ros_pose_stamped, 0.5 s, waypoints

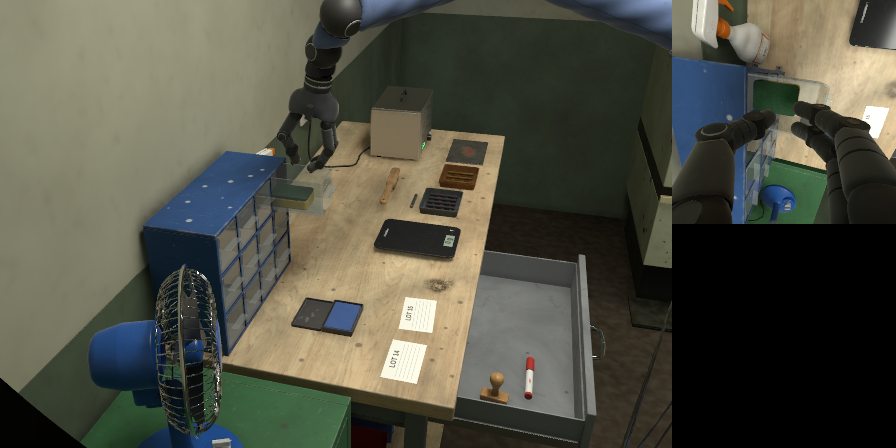R 1011 19 1228, 20 -5 -98, -98 -7 -20, 20, tips 0 -22 176, 15 21 178, -15 21 178. Camera 543 1360 1835, 25 -84 -48, -96 -28 -1
pose: {position: {x: 1.0115, y: 0.0194, z: 1.2279}, orientation: {x: -0.725, y: 0.681, z: -0.089, w: 0.052}}
gripper: {position: 0.0204}
thumb: {thumb_x: 0.0000, thumb_y: -0.0221, thumb_z: 0.1764}
index: {index_x: 0.0152, index_y: 0.0209, index_z: 0.1782}
middle: {middle_x: -0.0152, middle_y: 0.0207, middle_z: 0.1781}

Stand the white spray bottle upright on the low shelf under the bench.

pose: {position: {x: 1.0107, y: 0.0147, z: 1.2620}, orientation: {x: -0.747, y: 0.653, z: -0.108, w: 0.058}}
gripper: {position: 0.0482}
thumb: {thumb_x: 0.0000, thumb_y: -0.0394, thumb_z: 0.1764}
index: {index_x: 0.0152, index_y: 0.0377, index_z: 0.1782}
middle: {middle_x: -0.0152, middle_y: 0.0380, middle_z: 0.1781}
